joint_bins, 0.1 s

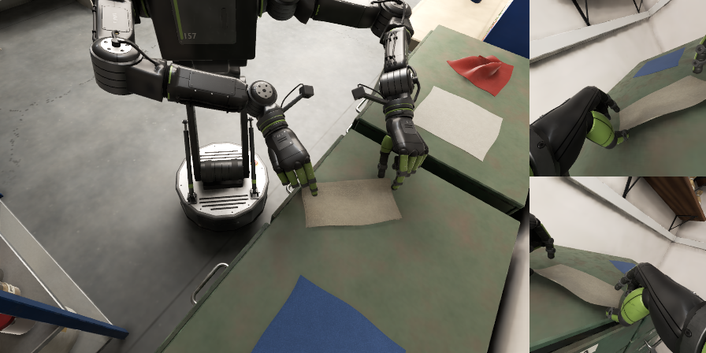R joints 92 -5 -103 81 -161 62 -65, 570 214 156, 45 41 -80, 86 4 50, 25, tips 15 17 125, 15 71 127, 6 43 70, -10 41 63, -21 40 57. L joints 55 81 -58 104 50 -27 46, 569 402 159, 49 -15 -86, -87 -3 -49, 25, tips 15 -19 125, 15 -75 126, 6 -44 70, -10 -41 63, -22 -40 57. Torso joints 436. Camera 886 39 683, -55 12 -83, 13 99 6

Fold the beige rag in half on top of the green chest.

128 132 137 132 136 130 118 87 128 128 128 128 128 128 128 128 128 128 128 128 128 128 129 138 126 129 122 152 113 107 87 128 128 128 128 128 128 128 128 130 128 128 128 128 128 128 128
